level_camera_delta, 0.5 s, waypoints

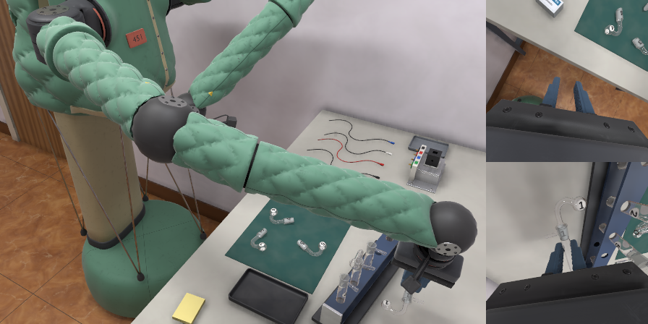R 334 727 588, 0 97 25, -89 -11 44, 16. L -47 753 986, 45 88 -13, -28 0 -96, 28. Camera 804, 0 59 81, 100 1 0

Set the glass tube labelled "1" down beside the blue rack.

R497534509497509517484 L500499500
